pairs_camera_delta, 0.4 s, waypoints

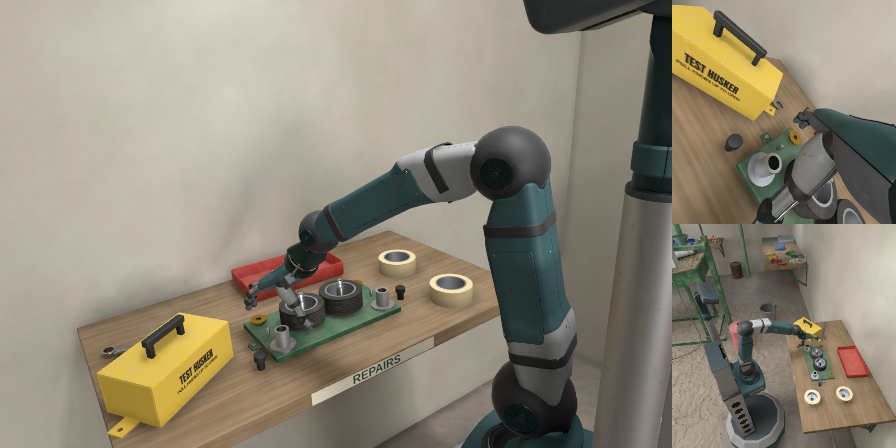R -113 195 998, 7 94 34, -80 -15 59, 96, tips 16 -36 107, 21 129 107, 4 130 108. Base. Camera 1434, -7 -94 -34

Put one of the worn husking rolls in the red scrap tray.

position x=+11 y=-19 z=+22 rotation rx=+0.3 ry=+3.0 rz=+1.0 thumb thumb_x=+0 thumb_y=+14 thumb_z=+11 index index_x=+0 index_y=-18 index_z=+14 middle middle_x=+0 middle_y=-19 middle_z=+15
